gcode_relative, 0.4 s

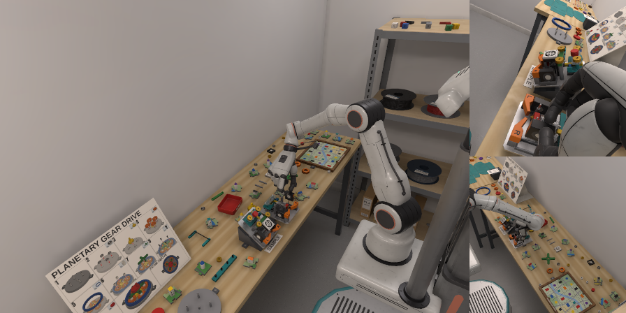R 505 -52 96, -20 10 -97, 12 99 8, 0, tips 25 51 155, 26 81 156, 9 64 89, -15 61 80, -31 60 72. Base. Camera 3 916 1004, 54 -65 -54, -80 -60 -8

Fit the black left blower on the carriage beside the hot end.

G91 G1 X-1.2 Y-1.3 Z-9.8 A-0.5 B0.3 C0.6 S0.0
